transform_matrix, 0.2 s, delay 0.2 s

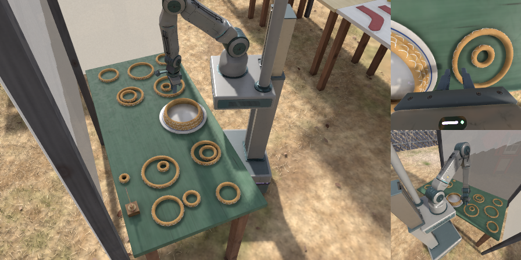R 381 -32 53, 4 -10 -99, 33 -94 11, 27. Base. Camera 293 1309 1207, -2 -66 -75, -100 3 0
matrix: 0.941 0.334 0.043 0.381 0.337 -0.936 -0.101 -0.032 0.007 0.110 -0.994 0.053; gripper: 0.027
base: 0.000 0.000 0.000

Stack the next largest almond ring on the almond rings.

matrix: 0.942 0.334 0.046 0.381 0.337 -0.936 -0.105 -0.035 0.008 0.114 -0.993 0.040
